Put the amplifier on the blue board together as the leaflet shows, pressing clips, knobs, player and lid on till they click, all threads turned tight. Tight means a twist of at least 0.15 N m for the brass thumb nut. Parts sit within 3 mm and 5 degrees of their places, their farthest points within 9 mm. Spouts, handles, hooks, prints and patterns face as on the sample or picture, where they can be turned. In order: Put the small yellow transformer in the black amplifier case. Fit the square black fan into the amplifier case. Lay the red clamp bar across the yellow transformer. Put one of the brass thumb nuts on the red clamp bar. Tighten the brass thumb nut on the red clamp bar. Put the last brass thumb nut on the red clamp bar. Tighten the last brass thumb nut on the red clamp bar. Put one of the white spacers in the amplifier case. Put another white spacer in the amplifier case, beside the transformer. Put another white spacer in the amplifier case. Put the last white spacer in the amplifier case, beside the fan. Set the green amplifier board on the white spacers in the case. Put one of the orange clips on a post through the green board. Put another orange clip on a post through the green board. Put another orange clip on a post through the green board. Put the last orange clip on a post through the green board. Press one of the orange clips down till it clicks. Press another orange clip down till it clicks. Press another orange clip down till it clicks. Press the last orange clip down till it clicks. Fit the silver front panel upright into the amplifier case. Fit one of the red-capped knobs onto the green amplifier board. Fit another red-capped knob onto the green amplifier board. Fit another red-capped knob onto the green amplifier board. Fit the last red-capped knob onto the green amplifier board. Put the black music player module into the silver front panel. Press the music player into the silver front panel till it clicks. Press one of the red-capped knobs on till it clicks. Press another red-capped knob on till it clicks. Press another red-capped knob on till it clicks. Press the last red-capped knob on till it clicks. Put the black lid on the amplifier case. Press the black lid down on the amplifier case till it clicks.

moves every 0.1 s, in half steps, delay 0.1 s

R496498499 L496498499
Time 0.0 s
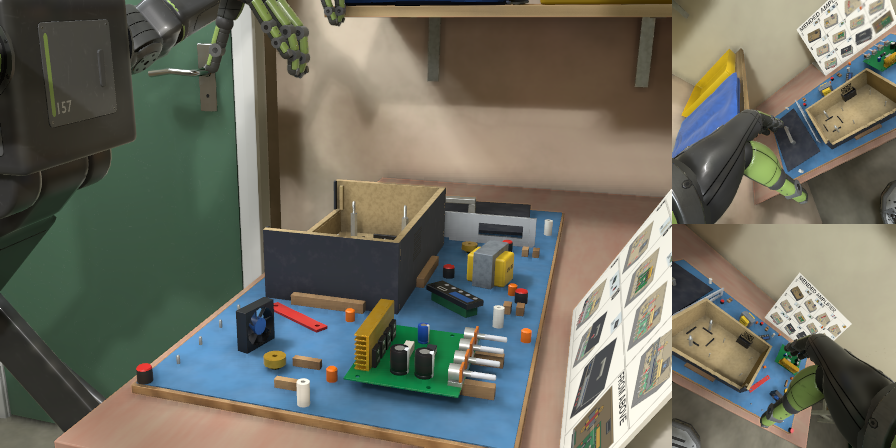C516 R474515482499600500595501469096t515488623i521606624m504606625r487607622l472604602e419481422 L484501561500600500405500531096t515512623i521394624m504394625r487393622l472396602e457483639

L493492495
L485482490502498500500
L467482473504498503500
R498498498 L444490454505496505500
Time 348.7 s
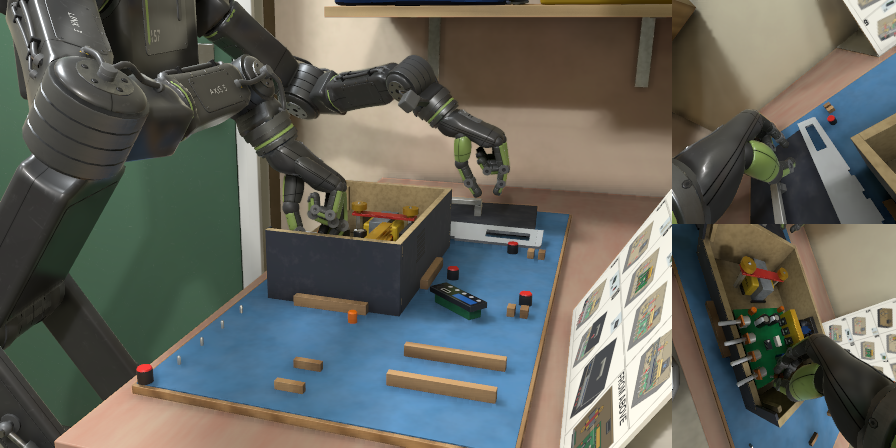C516 R489574483492597476596514524004t515537625i524556626m506556626r490541560l478540555e442520417 L562569549518598494407519533008t515469624i516436625m506456574r490460566l479461560e483538620

R498510502
R498508502
R498506502
Rt500506498
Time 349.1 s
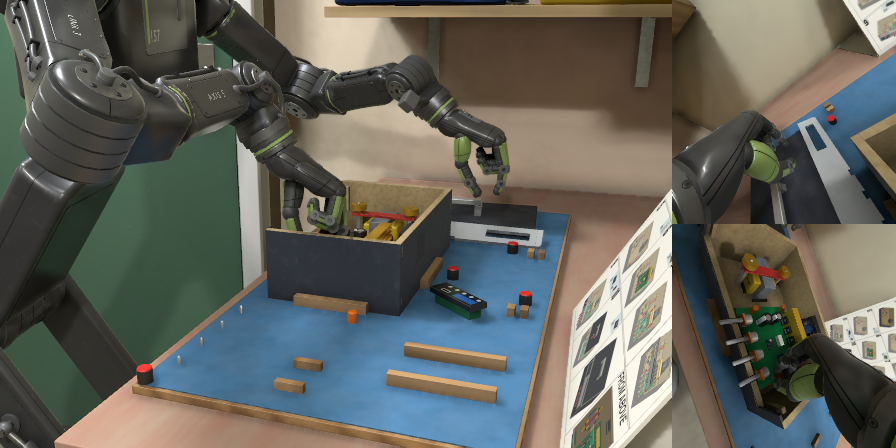C516 R489576483492597476596513524004t515537625i524555625m506556625r490541560l478540555e441521417 L562569549518598494407519533008t515469624i516436625m506456574r490460566l479461560e483538620

Rt500507498
Rr500500499l501500499
hold
R496500501r500501499
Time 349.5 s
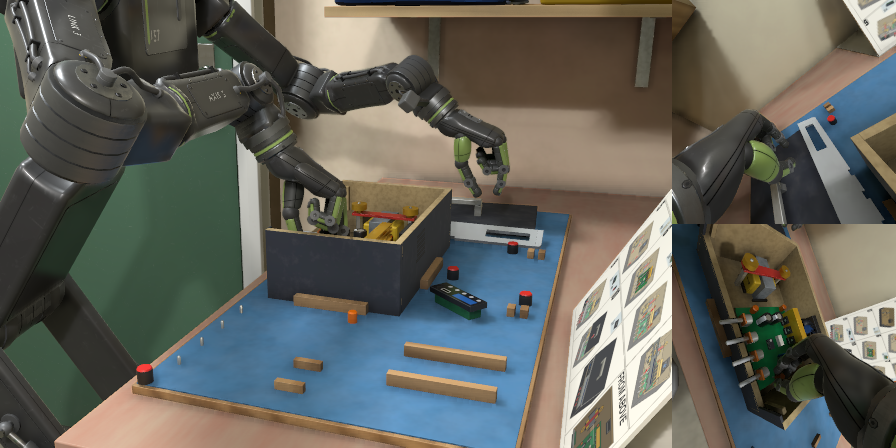C516 R489576483492597476596513524004t514537625i524555625m506556626r490541560l479540554e441521417 L562569549518598494407519533008t515469624i516436625m506456574r490460566l479461560e483538620

R496498501
R496496499
R496496499
hold
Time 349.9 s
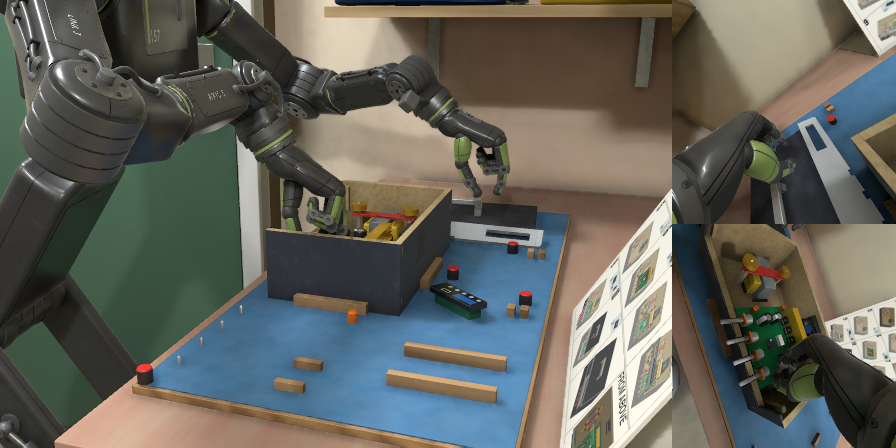C516 R489575483492597476596514524004t515537625i524555626m506557626r490542559l479540554e441521417 L562569549518598494407519533008t515469624i516436625m506456574r490460566l479461560e483538620

Rt500506498
Rr500500501
Rl500500501
R500496502
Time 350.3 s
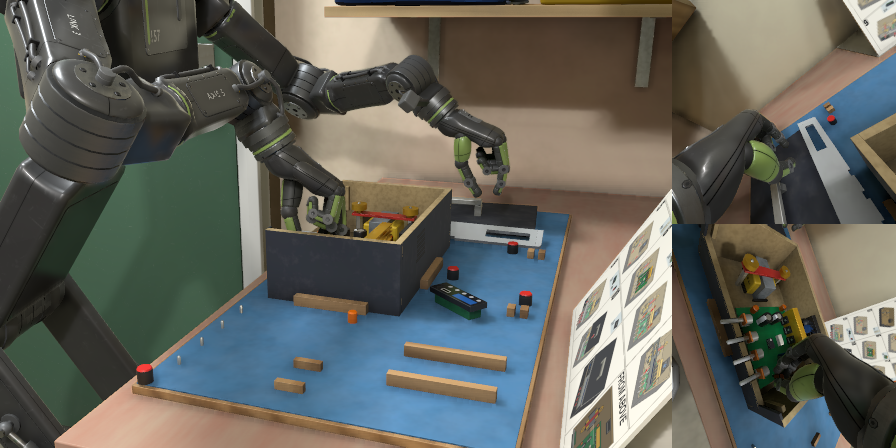C516 R489575483492597476596514524004t515537625i524555626m506557626r490542560l479540554e441521417 L562569549518598494407519533008t515469624i516436625m506456574r490460566l479461560e483538620

R500496502496500497500
R498496502493500495500
R495498503491500493500
R495498503489500492500
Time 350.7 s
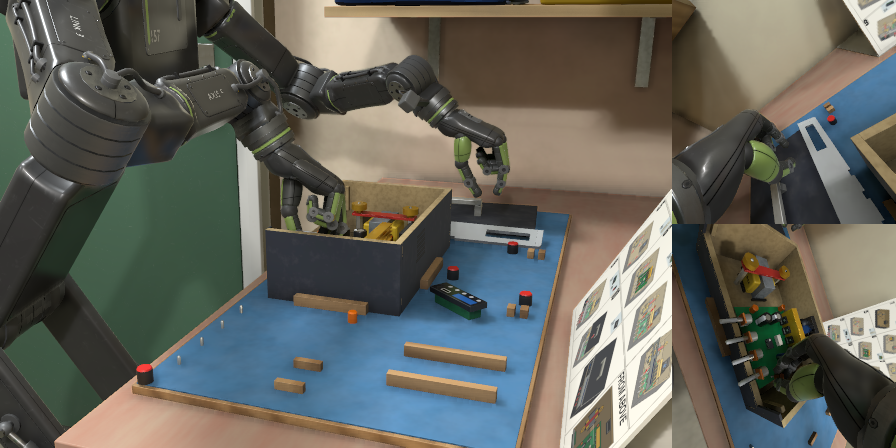C516 R489575483495596472597511523004t515537625i524555626m506557626r490542560l478540555e442522418 L562569549518598494407519533008t515469624i516436625m506456574r490460566l479461560e483538620

R496498501491500495500
R498500502495500495500
R498502502
R500502500
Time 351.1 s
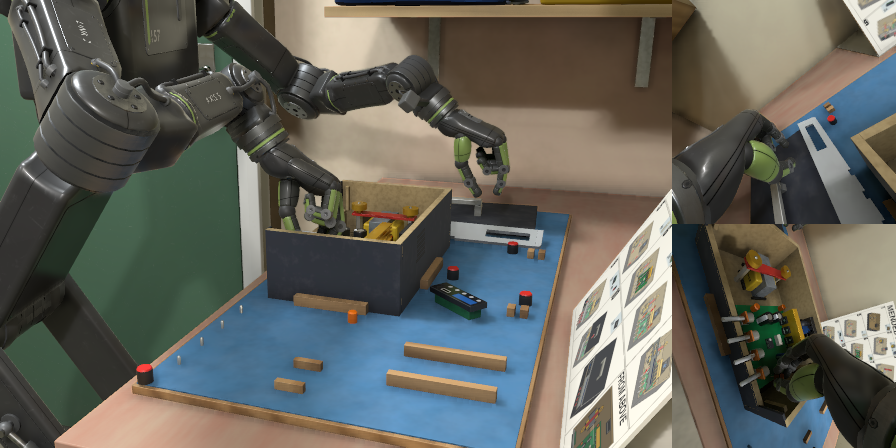C516 R489575483499595468597509523004t515537625i524555626m506557626r490542560l478540555e443524419 L562569549518598494407519533008t515469624i516436625m506456574r490460566l479461560e483538620

R500502502
hold
hold
R496500501
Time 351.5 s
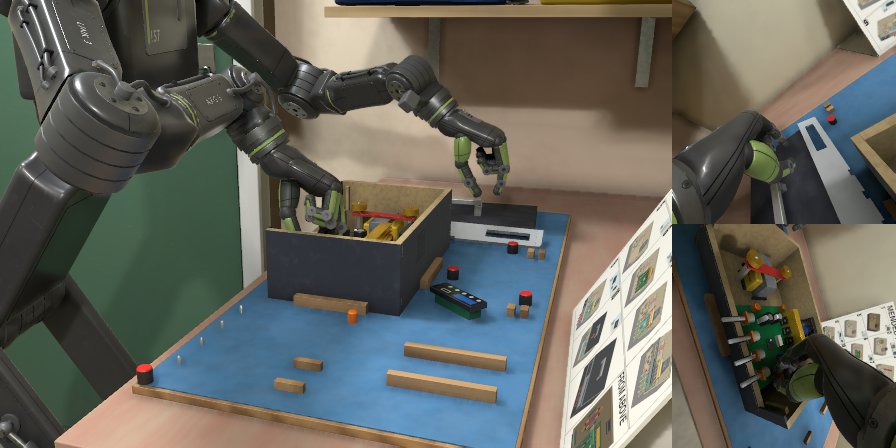C516 R489575483499595468597509523004t515537624i524555625m506557626r490542560l478540555e443524420 L562569549518598494407519533008t515469624i516436625m506456574r490460566l479461560e483538620

Rt501507498
R496502499l501500499
Rr500500499
R498504500
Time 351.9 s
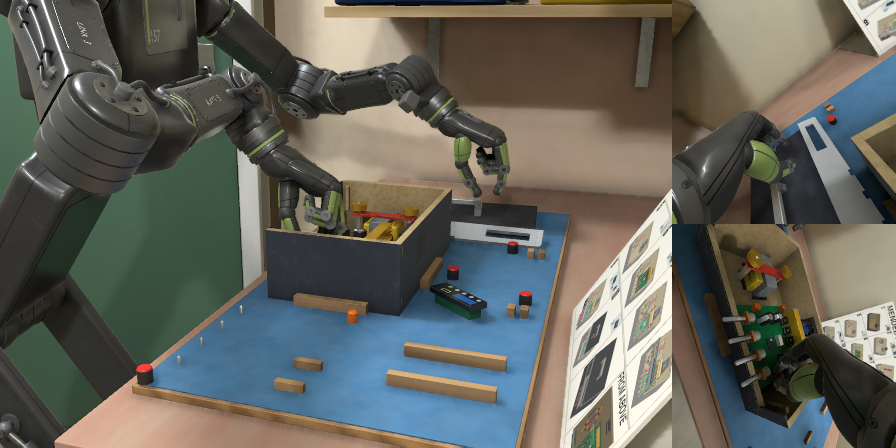C516 R489575483499595468597509523003t515538624i524555625m506557626r490542560l479540554e443524419 L562569549518598494407519533008t515469624i516436625m506456574r490460566l479461560e483538620

hold
hold
hold
hold
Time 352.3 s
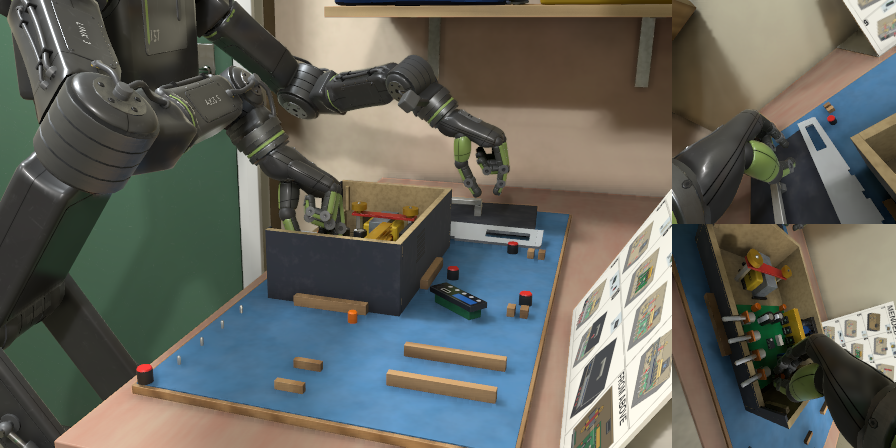C516 R489576483499595468597509523003t515538624i524555625m506557626r490542559l479540554e443524419 L562569549518598494407519533008t515469624i516436625m506456574r490460566l479461560e483538620

R498498500
R498494502
R498492502
Rt500506498
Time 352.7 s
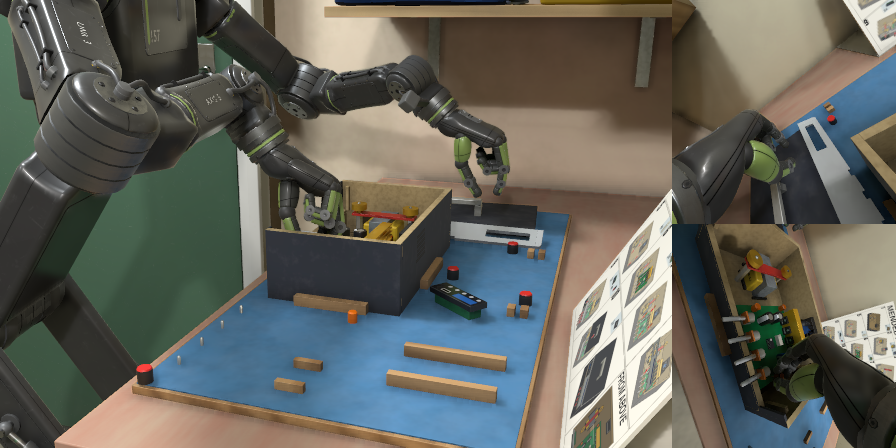C516 R489575483498595468597509523003t515538624i524555626m506557626r490542559l479540554e444524420 L562569549518598494407519533008t515469624i516436625m506456574r490460566l479461560e483538620

R498498502
R498504502r500500501l500500501
R498508502
R498506502
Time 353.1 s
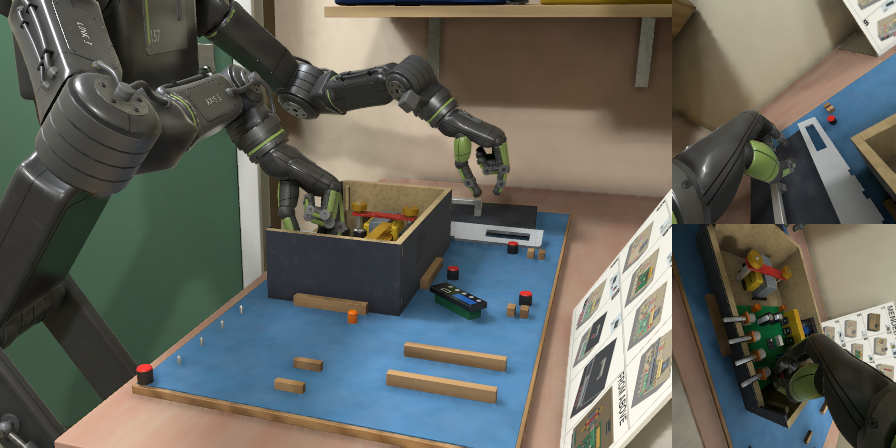C516 R489576483498595468597509523003t515538624i524555626m506557626r490542560l478540555e443524420 L562569549518598494407519533008t515469624i516436625m506456574r490460566l479461560e483538620

R498504500
hold
hold
hold
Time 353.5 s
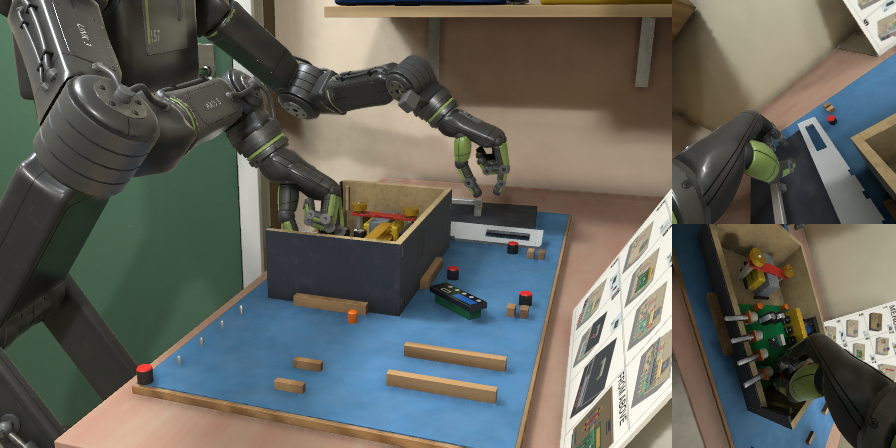C516 R489577483498595468597509523003t515538624i524555626m506557626r490542560l478540555e443525420 L562569549518598494407519533008t515469624i516436625m506456574r490460566l479461560e483538620

hold
R500500502t500504499i499499500m500497499
Rt500501500i500499500m500499500
R498500500t500499500i500501500m500501500
Rt500497500i500503500m500503500
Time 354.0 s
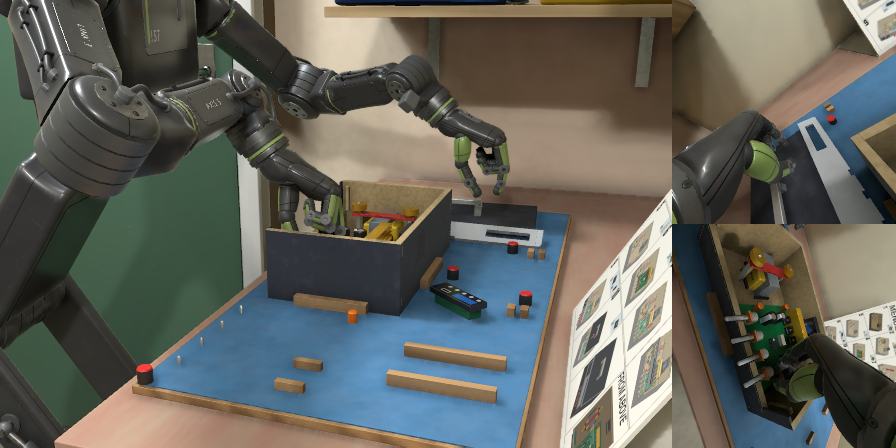C516 R489577483498595468597509523005t515537625i524556626m506557626r490542560l478540555e443525420 L562569549518598494407519533008t515469624i516436625m506456574r490460566l479461560e483538620

Rt500496500i500505500m500505500
hold
Ri500503500r500500502l500500501
Rm500500499l500500502
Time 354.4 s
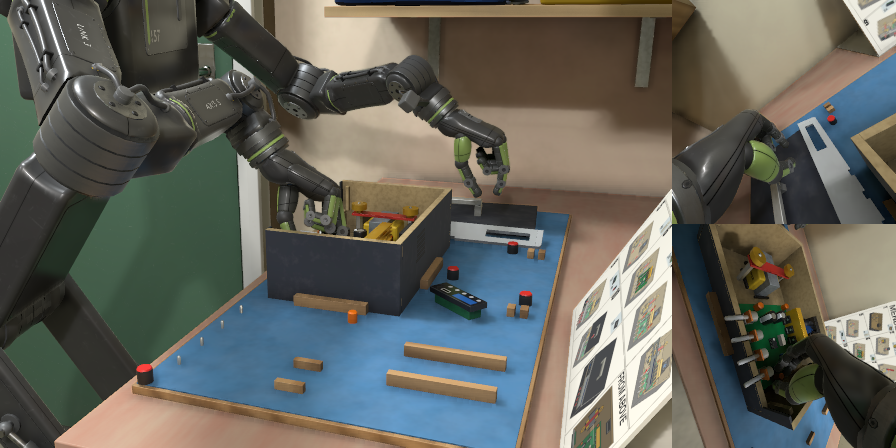C516 R489577483498595468597509523014t515533625i524561626m506562626r490542561l478540555e443525420 L562569549518598494407519533008t515469624i516436625m506456574r490460566l479461560e483538620

R500496502t500496500i500504500m500504499r500500502
R502486502r500499503l500500502
R508474501500502500500r500499503
R520460501504506501500
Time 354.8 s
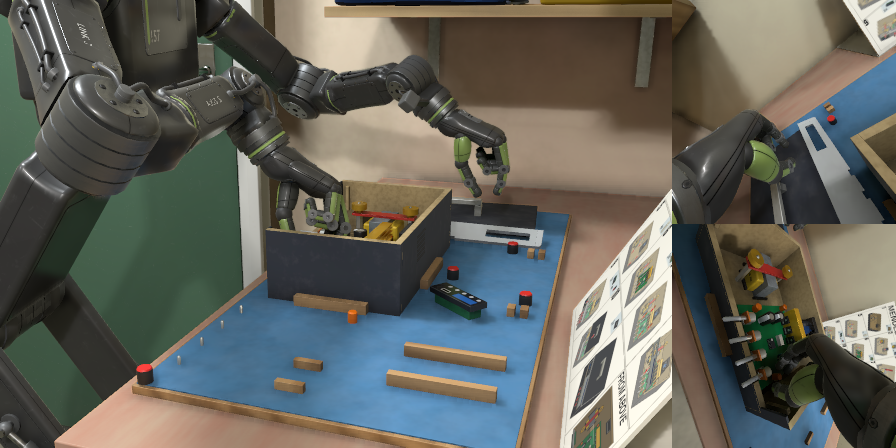C516 R490574483498595468597509522021t515529625i524564626m506565625r490541564l478540558e444524420 L562569549518598494407519533008t515469624i516436625m506456574r490460566l479461560e483538620

R534450501506512501500r500500501l501500501
R549438495510520499500m500499500r500500501e532474503
R558432490515524496500l500499501e528470500
R553438481519528493500l500499501
